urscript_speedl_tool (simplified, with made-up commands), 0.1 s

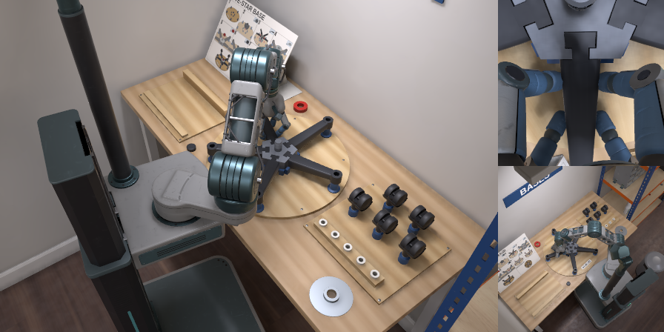R 49 1077 1185, -1 100 0, -88 -1 48, 51, tips 0 -37 156, 35 0 157, 0 33 156, -34 0 157. Base. Camera 1130, -1 73 68, 100 1 0

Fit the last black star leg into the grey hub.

speedl(in_tool([0.000, 0.000, 0.000, 0.00, 0.00, 0.00]), a=5)
rq_move(172)
set_thumb([0.000, -0.033, 0.001])
set_index([0.023, 0.000, 0.011])
set_middle([0.000, 0.022, -0.009])
set_ring([-0.023, 0.000, 0.010])
set_base([0.000, 0.000, 0.00])
